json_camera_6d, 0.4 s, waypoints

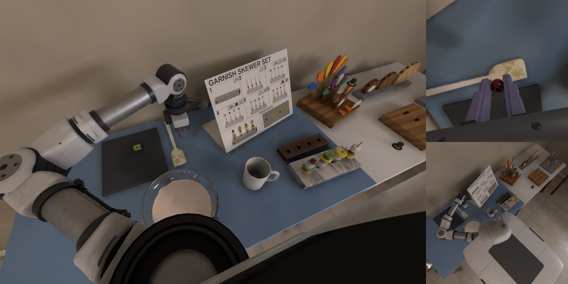R -116 -31 646, -2 61 79, 33 75 -57, 18. Base. Head -22 52. Camera 606, 0 -61 -79
{"arm": {"position": [-0.116, -0.031, 0.646], "rotation": [0.942, -0.255, 0.218, 0.335, 0.747, -0.574], "gripper": 0.018}, "base": [0.000, 0.000, 0.000], "head": [-0.385, 0.908]}

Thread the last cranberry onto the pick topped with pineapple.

{"arm": {"position": [-0.009, 0.004, 0.589], "rotation": [0.943, -0.258, 0.213, 0.334, 0.740, -0.583], "gripper": 0.016}, "base": [0.000, 0.000, 0.000], "head": [-0.386, 0.908]}
